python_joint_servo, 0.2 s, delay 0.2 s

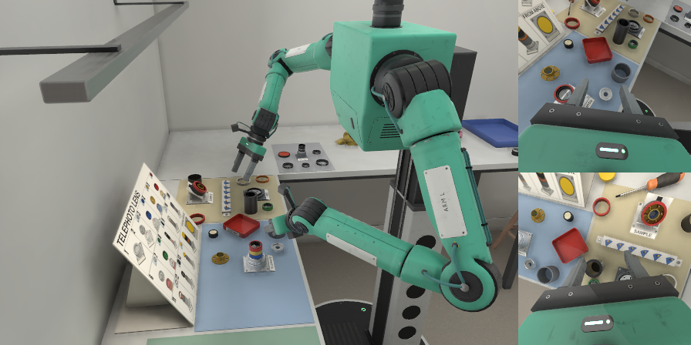R joints 56 65 -98 132 -154 55 61, 430 -231 143, 44 21 -87, 43 -90 0, 73. L joints -12 38 -35 127 -134 46 -31, 339 66 110, 29 -73 -61, -93 -37 0, 60. Torso joints 816. Base. Camera 482 1046 776, -8 -89 -44, -100 10 -1
right.servo_j([0.984, 1.139, -1.712, 2.302, -2.696, 0.955, 1.060])
right.gripper.move(0.073)
left.servo_j([-0.216, 0.655, -0.602, 2.220, -2.345, 0.796, -0.539])
left.gripper.move(0.060)
torso.move(0.816)
base.move(0.000, 0.000, 0.000)

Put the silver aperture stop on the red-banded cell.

right.servo_j([0.984, 1.140, -1.712, 2.303, -2.697, 0.955, 1.061])
left.servo_j([-0.161, 0.673, -0.704, 2.079, -2.209, 0.716, -0.731])
